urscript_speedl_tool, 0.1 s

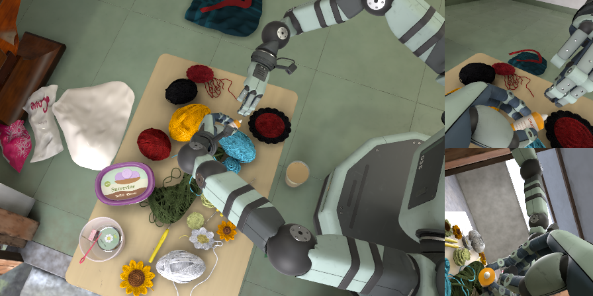R 53 978 426, -48 70 -53, -7 -63 -77, 8, tips 13 28 104, 21 48 105, 6 50 105, -9 36 47. L 22 1013 394, 73 65 23, 50 -27 -82, 15, tips 12 -26 104, 20 -51 105, 5 -54 105, -9 -36 47. Camera 1424, 0 95 31, 100 0 0

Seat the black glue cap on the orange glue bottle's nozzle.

speedl(in_tool([0.007, 0.001, 0.006, -0.11, -0.06, 0.00]), a=5) # right
rq_move(255) # right
set_thumb([0.000, 0.000, 0.000]) # right
set_index([0.000, 0.000, 0.000]) # right
set_middle([0.000, 0.000, 0.000]) # right
set_ring([0.000, 0.000, 0.000]) # right
speedl(in_tool([0.009, 0.000, 0.003, -0.06, 0.30, 0.05]), a=5) # left
rq_move(253) # left
set_thumb([0.000, 0.000, 0.000]) # left
set_index([0.000, 0.000, 0.000]) # left
set_middle([0.000, 0.000, 0.000]) # left
set_ring([0.000, 0.000, 0.000]) # left
